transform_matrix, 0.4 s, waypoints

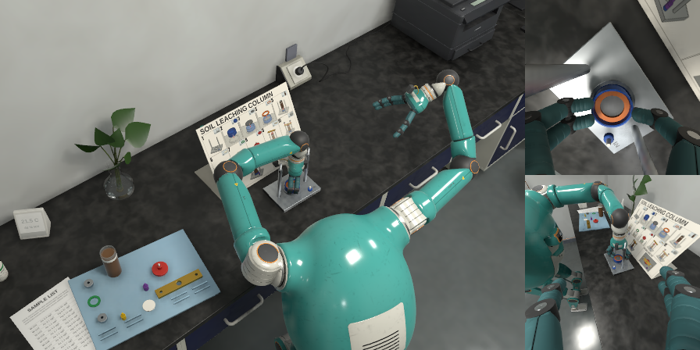R 417 -379 1145, 9 83 -55, 100 -8 4, 126, tips 0 -75 146, 12 74 147, -12 74 147. L 485 -70 864, 2 2 -100, 89 -45 1, 46, tips 0 33 130, 12 -30 130, -12 -30 130. Base. Camera -676 599 2467, 59 -28 -76, -40 -92 2
right matrix: 0.015 0.996 0.090 0.417 0.547 -0.084 0.833 -0.379 0.837 0.037 -0.546 1.145; gripper: 0.126; thumb: 0.000 -0.075 0.146; index: 0.012 0.074 0.147; middle: -0.012 0.074 0.147
left matrix: 0.446 0.895 0.022 0.485 0.894 -0.447 0.024 -0.070 0.031 0.009 -0.999 0.864; gripper: 0.046; thumb: 0.000 0.033 0.130; index: 0.012 -0.030 0.130; middle: -0.012 -0.030 0.130
base: 0.000 0.000 0.000

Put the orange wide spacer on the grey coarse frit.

left matrix: 0.446 0.895 0.017 0.484 0.895 -0.447 0.017 -0.070 0.023 0.008 -1.000 0.879; gripper: 0.048; thumb: 0.000 0.034 0.130; index: 0.012 -0.032 0.131; middle: -0.012 -0.031 0.130
